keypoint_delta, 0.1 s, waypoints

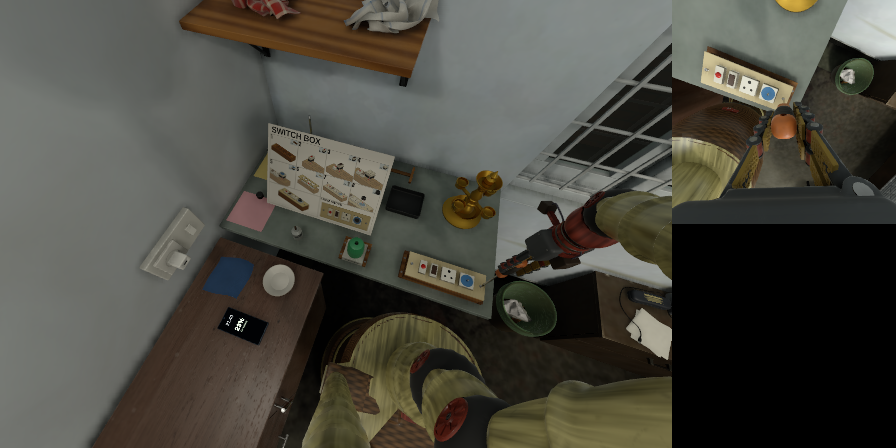R 456 637 200, 0 100 0, 100 0 8, 30. Base. Camera 855, 0 89 45, 100 0 0

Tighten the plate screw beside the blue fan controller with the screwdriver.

R494500497519499474476499525 B500500500
